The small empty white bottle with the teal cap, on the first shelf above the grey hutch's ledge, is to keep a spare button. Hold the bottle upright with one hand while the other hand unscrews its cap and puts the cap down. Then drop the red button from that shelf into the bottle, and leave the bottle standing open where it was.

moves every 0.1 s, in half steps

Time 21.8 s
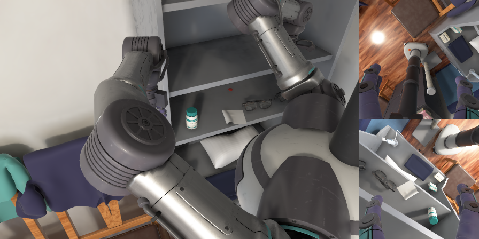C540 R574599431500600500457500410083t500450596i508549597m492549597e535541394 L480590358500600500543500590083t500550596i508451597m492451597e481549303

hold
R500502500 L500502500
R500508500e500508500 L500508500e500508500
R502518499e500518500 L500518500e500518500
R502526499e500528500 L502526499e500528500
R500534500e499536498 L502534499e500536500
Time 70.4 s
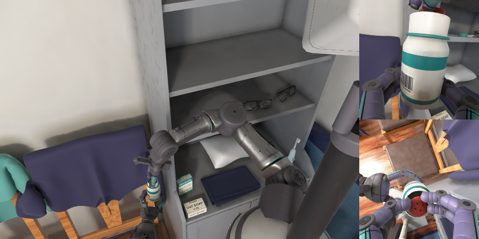C540 R468665380467595503493494600013t500486584i508507584m492513584e532625404 L469681380510500600600500490033t500524595i508481596m492481596e474636305

hold
Rt500501500m500498499
Rt500501500m500499500
Rt500499500i500501500m500501500
hold
Rt500498500i500502500m500502500
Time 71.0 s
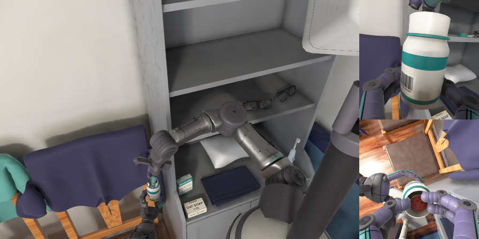C540 R468665380467595503493494600014t500485584i508508584m492514584e532625404 L469681380510500600600500490033t500524595i508481596m492481596e474636305

Rt500496499i500509500m500505500
Rt500493499i500512500m500508500
Rt500495500m500506500
Rm500503500
hold
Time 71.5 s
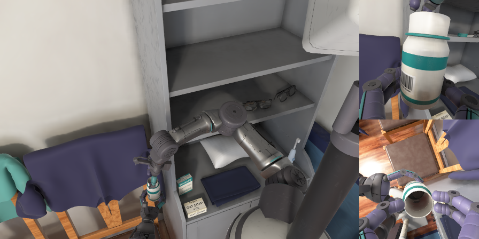C540 R468665380467595503493494600030t500479584i508519584m492521585e532625404 L469681380510500600600500490033t500524595i508481596m492481596e474636305

hold
hold
R499496498t500498500i500502500m500502500
R499492498
R502486499t500499500
R502484499
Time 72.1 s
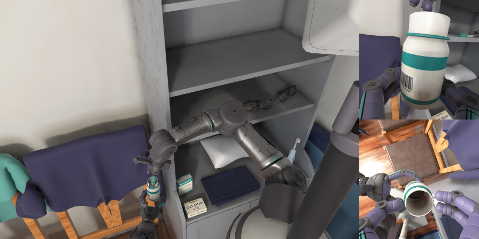C540 R468664380468595503493495600033t500477584i508522584m492522585e532624404 L469681380510500600600500490033t500524595i508481596m492481596e474636305

R500488500
hold
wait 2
Rt500499502i500501502m500501502
Rt500494507i500507507m500507507
Rt500486512i500517512m500516512
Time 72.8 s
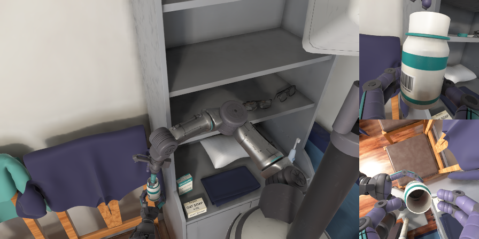C540 R468662380467595503493494600041t500474589i508526589m492527589e532624404 L469681380510500600600500490033t500524595i508481596m492481596e474636305

Rt500478510i500523510m500523510
Rt500481505i500520505m500519505
Rt500486500m500511501
hold
hold
Rt500499500
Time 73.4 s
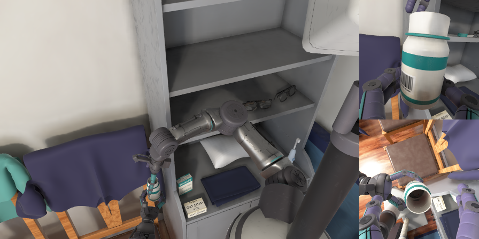C540 R468662380467595503493494600083t500450596i508549596m492549597e532624404 L469681380510500600600500490033t500524595i508481596m492481596e474636305

R502500499499496504500t500504500i500496500m500496500
R502500499499486513500t500508500i500492500m500493500
R502502501498476523500t500511500i500489500m500490500
R504506501496466532500t500511500i500489500m500490500
R504508501494460539500t500506501i500499500m500499500
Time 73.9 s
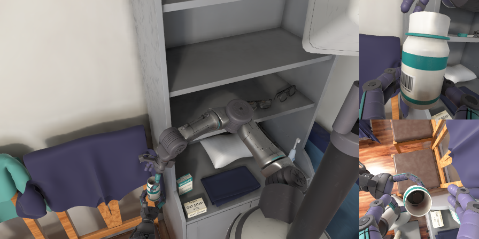C540 R468663380450587492474494596064t500462596i508537597m492538597e537626409 L469681380510500600600500490033t500524595i508481596m492481596e474636305

R505510503488456540500t500503501i500496501m500497501e549552543
R505512503486456539500t500496500i500497500m500499500
R503512503483456536500t500500499m500497499
R502514501478456533500t500502499i500497499m500498499
R502516501475456531500t500504500m500497500
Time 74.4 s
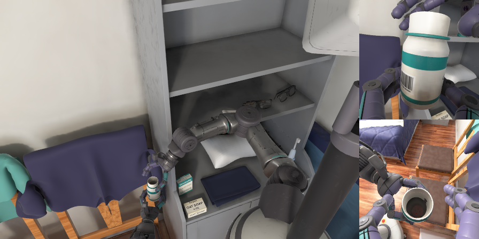C540 R469666380435562456440494580060t500463596i508534597m492536597e548640418 L469681379510500600600500490033t500524595i508481596m492481596e474636305

R502516501473458530500t500501500i500498500m500499500
R502516501470458529500t500506500i500495500m500494500
R502516501470470527500t500501500i500500501m500498500
R504514499473490524500t500502500i500499500m500498500
R504514499477516521500t500499500i500502500m500501500
